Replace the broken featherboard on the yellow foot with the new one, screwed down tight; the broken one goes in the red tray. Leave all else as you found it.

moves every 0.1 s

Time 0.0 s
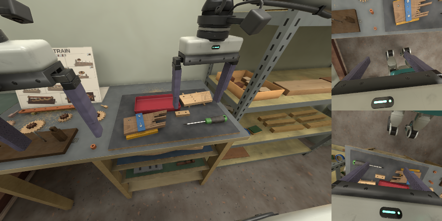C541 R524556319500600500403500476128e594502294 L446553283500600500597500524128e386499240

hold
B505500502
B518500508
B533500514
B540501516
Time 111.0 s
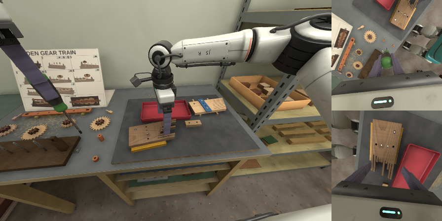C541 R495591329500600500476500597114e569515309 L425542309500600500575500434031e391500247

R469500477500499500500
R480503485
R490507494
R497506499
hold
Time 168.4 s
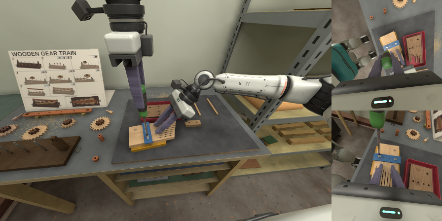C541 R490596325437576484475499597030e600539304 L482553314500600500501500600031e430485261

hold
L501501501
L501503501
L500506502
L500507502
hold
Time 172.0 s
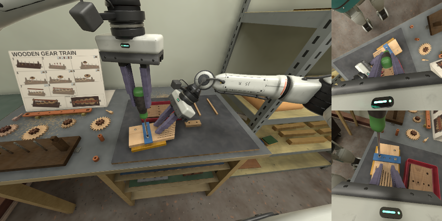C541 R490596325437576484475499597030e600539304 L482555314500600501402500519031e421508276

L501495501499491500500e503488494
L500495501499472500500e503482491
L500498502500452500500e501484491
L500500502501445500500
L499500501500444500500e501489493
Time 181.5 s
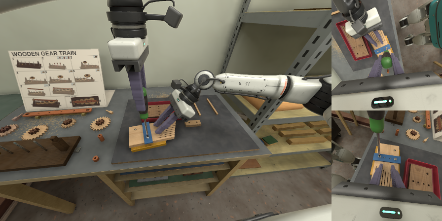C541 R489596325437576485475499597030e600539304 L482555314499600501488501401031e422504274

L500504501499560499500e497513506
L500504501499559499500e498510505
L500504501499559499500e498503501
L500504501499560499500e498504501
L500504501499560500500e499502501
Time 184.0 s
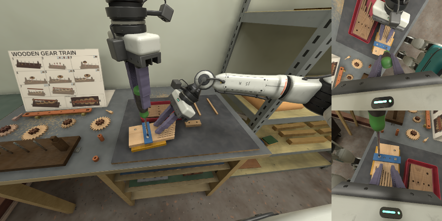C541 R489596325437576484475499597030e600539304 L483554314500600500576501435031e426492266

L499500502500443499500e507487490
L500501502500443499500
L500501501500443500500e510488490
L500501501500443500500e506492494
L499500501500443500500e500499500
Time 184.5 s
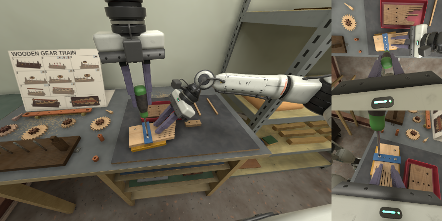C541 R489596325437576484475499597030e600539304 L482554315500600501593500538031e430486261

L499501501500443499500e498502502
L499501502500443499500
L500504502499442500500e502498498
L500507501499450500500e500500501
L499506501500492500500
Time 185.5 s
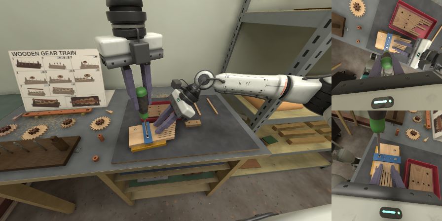C541 R490596325437576485475499597030e600539304 L482555315499600500586500551031e426492266

L500504502500560499500e492515510
L500504502499560499500e494510506
L500504502500559499500e495510506
L501504501500559499500e495512508
L500504501500559499500e494513508
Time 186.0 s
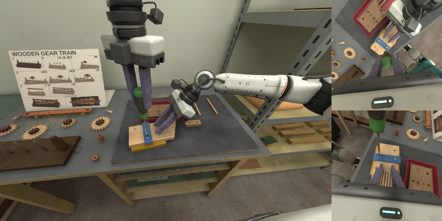C541 R490596325437576485475499597030e600539304 L482555315499600500584501446031e423498270

L501504501500560499500e495514508
L501504502499560499500e496515508
L500504502499559499500e497514508
L500504501499559499500e496513507
L500504501500560499500e496513506
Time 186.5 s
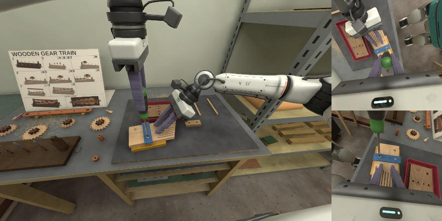C541 R490596325437576485475499597030e600539304 L482555314499600500488500401031e422504273

L500504501499560499500e497513506
L500504501499559499500e498513506
L500504501499559499500e498505502
L500504501499560499500e499502501
L500504501499560499500e498502501
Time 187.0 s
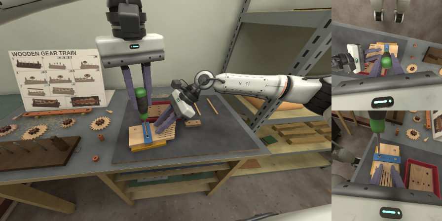C541 R490596325437576485475499597030e600539304 L482555315499600501406500467031e422507275

L500504501499555500500e499501500
L500504501499535500500e499501500
Le499502500
L500504501499503499500
hold
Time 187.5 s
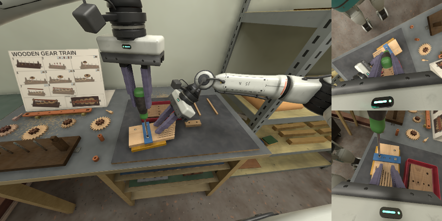C541 R489596325437576485475499597030e600539304 L482555315500600501402499519031e422507275

L500503500
L500499500500498499500
L500496501499492499500
L501495501499472499500
L500498501500453500500e502489495
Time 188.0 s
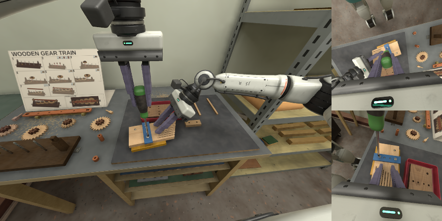C541 R489596325437576484475499597030e600539304 L483554314500600500401500488031e422506274

L499500501500445501500
L500500502500443500500e502487493
L500500502500443500500
L500500501500442500500e502488493
L500501501500442500500
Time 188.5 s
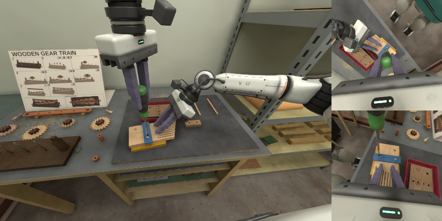C541 R489596325437576484475499597030e600539304 L483554314500600501466500406031e423499271

L500501502500443500500e504488492
L500501502500443500500
L500500501500443500500e505487492
L500500501500443499500
L500501502500443499500e506487491
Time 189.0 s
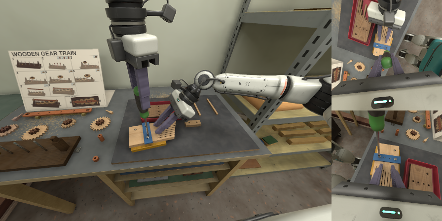C541 R489596325437576484475499597030e600539304 L483554314500600501568500427031e425493267

L499501502499443500500
L499500502500443500500e509487490
L500501501500443500500
L499501501500443500500
L499500502500442500500e503494495
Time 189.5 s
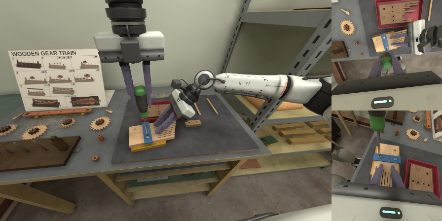C541 R489596325437576484475499597030e600539304 L482554315500600500596500527031e429486262

L500500501500442499500e500498498
L500501501500443499500e498501500
L499502501500443500500
L499505501499443500500e502498499
L500507501500451500500e501499500
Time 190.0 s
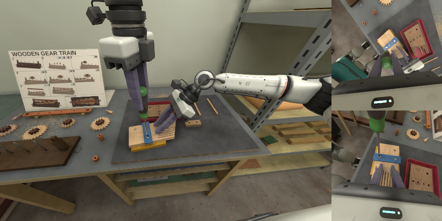C541 R489596325437576484475499597030e600539304 L482555315500600500521500598031e430485261

L500506501500492500500e496504503
L500504501500535499500e491510508
L500504502499555499500e489514511
L500504502499559499500e490515512
L500504502500559499500e490515511
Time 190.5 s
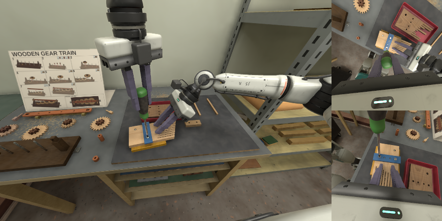C541 R489596325437576485475499597030e600539304 L482555315499600500580500561031e427490264

L500504501500559499500e491515510
L500504502500560499500e492515510
L500504502499560499500e494512508
L501504502499559499500e495511507
L501504501500559499500e495512508
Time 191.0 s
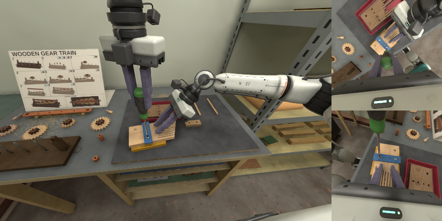C541 R490596325437576485475499597030e600539304 L482555315499600500589501455031e424496269

L501504501500560499500e494514508
L500504501499560499500e494515508
L500504502499559499500e495514508
L500504501499559499500e495514507
L501504501499559499500e496514507
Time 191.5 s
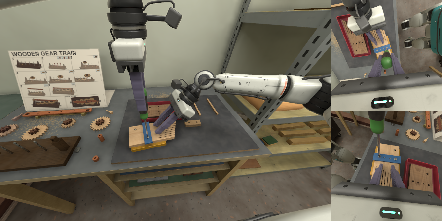C541 R489596325437576485475499597030e600539304 L482555314499600501499501400031e422502273

L501504501499560499500e497514507
L500504501499560499500e497513506
L500504501499559499500e497513506
L500504501499559499500e497508503
L500504501499560499500e498503501
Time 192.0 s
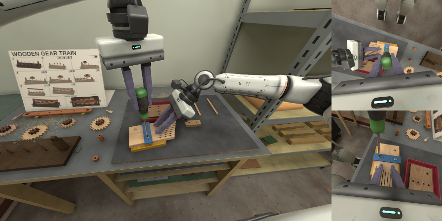C541 R489596325437576485475499597030e600539304 L482555314499600501410500457031e422507275

L500504501499560499500e498505502
L500504501499555499500e498501500
L500504501499535499500e499497498
hold
hold
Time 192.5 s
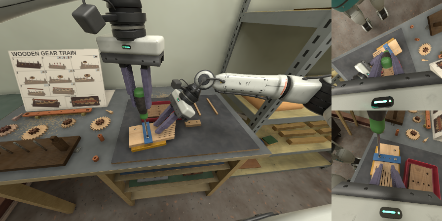C541 R489596325437576485475499597030e600539304 L482555314500600501402499519031e421506275

hold
L500499501499498499500
L501496501499492499500
L501495500499473499500
L500498501500453500500e502489495
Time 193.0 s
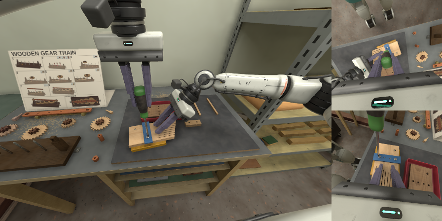C541 R489596325437576484475499597030e600539304 L483554314500600500401500488031e422505274

L499500502500444500500
L499500501500443500500e502488494
L500501501500443500500
L500500501499443500500e504488493
L500501502499443500500
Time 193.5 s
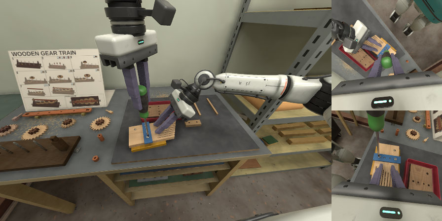C541 R489596325437576484475499597030e600539304 L482554314500600500465500406031e423499270

L500501502500442500500e504487492
L500501502500442500500
L500500502500443500500e505487492
L499501502500443500500
L499500501500443500500e507486490
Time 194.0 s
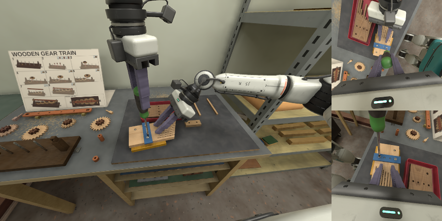C541 R489596325437576484475499597030e600539304 L483554314500600500568500427031e425492266

L500500501500443500500
L500500502500443500500e509487490
L499501502500443499500
L499501501500443499500
L499501501499443500500e503497498
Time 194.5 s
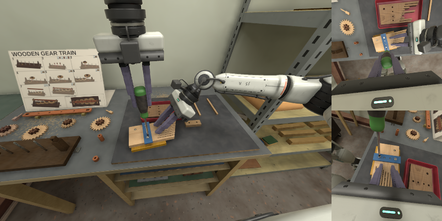C541 R490596325437576484475499597030e600539304 L482554315500600501596500527031e429486261

L500500501499442500500e502500500
L500501501500442500500e499501500
L500502501500443500500e497503502
L499506501500443499500
L499509502500447500500
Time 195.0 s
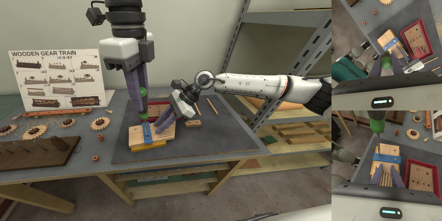C541 R490596325437576484475499597030e600539304 L482555315500600500519500598031e430486261

L501507501500467500500
hold
hold
hold
L500506501499525499500e488513510
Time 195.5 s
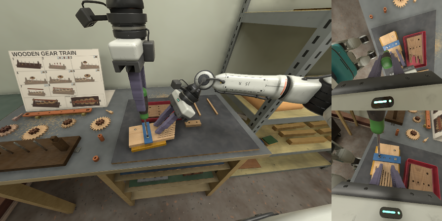C541 R489596325437576485475499597030e600539304 L482555315499600501505499600031e431484260

L500506502499550499500e484519515
L500506502499558499500
L500506502499559499500
L500506502500560499500e490516511
L500506502500560499500e492514509
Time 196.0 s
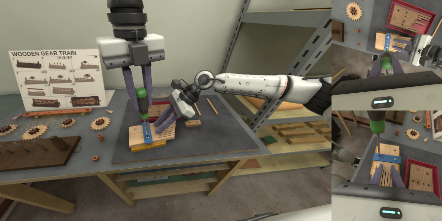C541 R490596325437576485475499597030e600539304 L482555315499600500591501541031e425493267

L500506502500559499500e493513508
L501506502499559499500e495511507
L501506502499559499500e495511507
L501506502500560499500e494514508
L501506502500560499500e493515508
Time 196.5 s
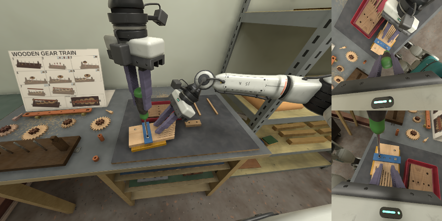C541 R489596325437576485475499597030e600539304 L483555314499600501577501436031e423498270

L501506502499559499500e494515508
L501506502499559498500e494515508
L500506501499560498500e494515507
L501506501499560498500e495515506
L501506501499560499500e496514506
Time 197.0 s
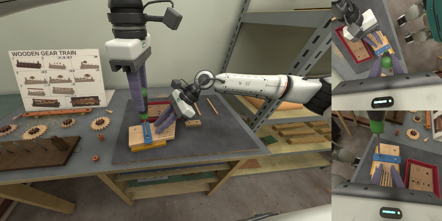C541 R490596325437576485475499597030e600539304 L482555315499600501477500403031e422505274

L501506501499560499500e497514507
L501506501499559499500e497513506
L500506501499559499500e497509503
L500506501499560499500e496503500
L500506501498560499500e497501500
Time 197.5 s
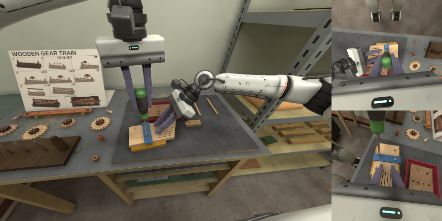C541 R490596325437576485475499597030e600539304 L482556314499600501403499478031e422508275

L500506501498555499500e498505502
L500506501499535499500
hold
hold
hold
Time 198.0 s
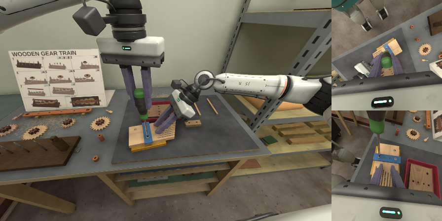C541 R489596325437576485475499597030e600539304 L482556314499600501402499518031e421509276

L501501501499498499500
L501496501499492499500e501490495
L501495501499473499500e503483492
L501497501499453499500e502484492
L500500502500445500500
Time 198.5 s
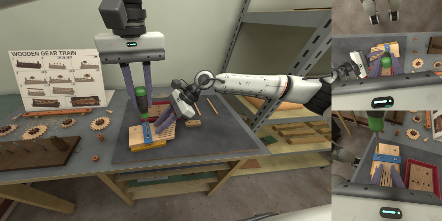C541 R489596325437576484475499597030e600539304 L483554314500600500406500467031e422504273

L499500502500443500500e502489494
L499500501500443500500
L500500501500442500500e503488493
L500501501500442500500
L500501502500443500500e505487492
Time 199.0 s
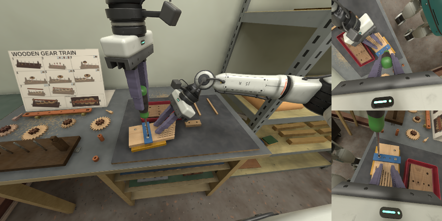C541 R489596325437576484475499597030e600539304 L483554314500600501487501401031e423497269

L500501502499443500500
L500500502500443500500
L500501502500443500500
L499501501500443500500e505489492
L499500501500443500500
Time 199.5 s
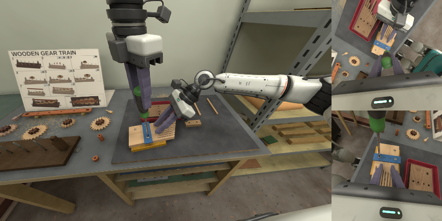C541 R489596325437576484475499597030e600539304 L483554315500600500582501443031e426491266

L500500501500443500500e507487490
L500501502500443499500e509486489
L499501501500442499500
L499501501500442500500e502496497
L499501502500443500500
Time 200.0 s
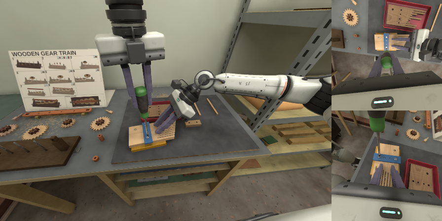C541 R490596325437576484475499597030e600539304 L483555315500600501588500548031e430486261

L500501501499443500500e500501500
L500501500499443499500e498503502
L499506501500443500500
L499509502500447500500
L501507501500467500500e501498499
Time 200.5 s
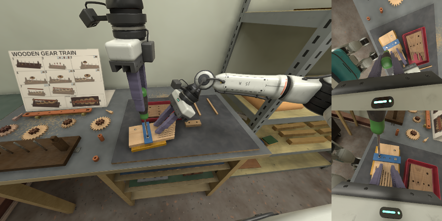C541 R489596325437576485475499597030e600539304 L482556315500600500504500600031e431484260

hold
hold
hold
L500506501499522499500
L500506501499543499500
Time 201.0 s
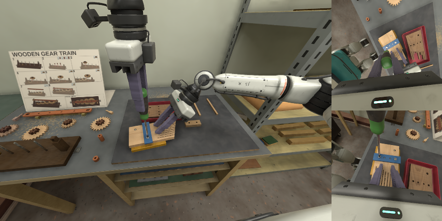C541 R489596325437576485475499597030e600539304 L482556315499600501522500598031e430486261

L500506502499551499500e489513509
L500506502499551499500e491512508
L500506502499546499500e491512508
L500506502500540499500
L501506502500537499500
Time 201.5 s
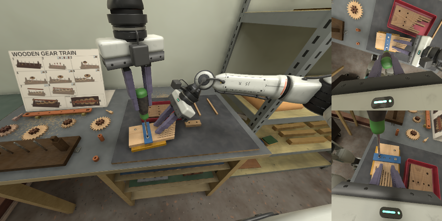C541 R490596325437576485475499597030e600539304 L483556314499600501588500548031e426491266

L501506502500537499500
L500506502499537499500e494510506
L500506502499537499500e494509505
L501506502500537499500e494510506
L501507502500537499500e494511506
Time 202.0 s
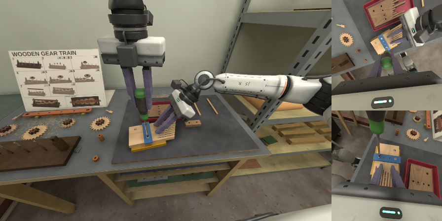C541 R490596325437576485475499597030e600539304 L483556314499600501598501482031e424496269

L500506502499537499500e494511506
L500506502499537498500e494511506
L500506502499537498500e494510505
L501506502500537499500
L501506501500537499500
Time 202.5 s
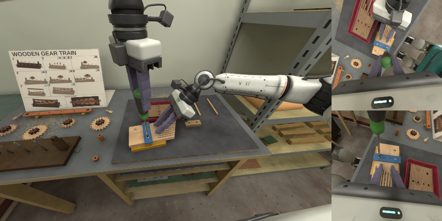C541 R489596325437576485475499597030e600539304 L483556314499600501565501424031e423500271

L501507502499538499500
L501506502499538498500e496510505
L501506501499537498500e496508503
L501507501500537498500e496510505
L501507501499537499500e496511505
